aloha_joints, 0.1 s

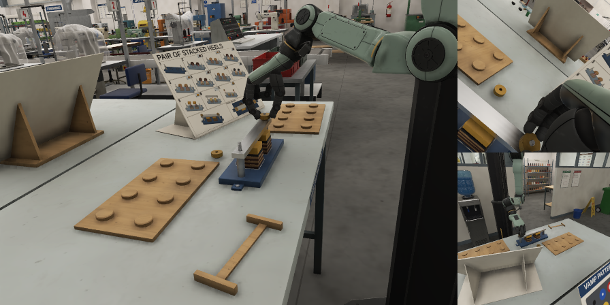R joints 92 -7 113 25 -79 -44, 164 -405 102, 0 0 -100, 68 -74 0, 23, tips 20 35 148, 31 77 150, 8 79 149, -13 48 78. Torso joints 829. Base. Camera 748 337 368, -48 -79 -38, -84 54 -7
[1.609, -0.119, 1.965, 0.444, -1.376, -0.762, 0.20, 0.020, 0.035, 0.148, 0.031, 0.077, 0.150, 0.008, 0.079, 0.149, -0.013, 0.048, 0.078, 0.829, 0.000, 0.000, 0.000]

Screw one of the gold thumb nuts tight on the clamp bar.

[1.588, -0.139, 1.984, 0.394, -1.333, -0.665, 0.06, 0.023, 0.063, 0.138, 0.029, 0.062, 0.145, 0.007, 0.064, 0.144, -0.013, 0.048, 0.074, 0.829, 0.000, 0.000, 0.000]
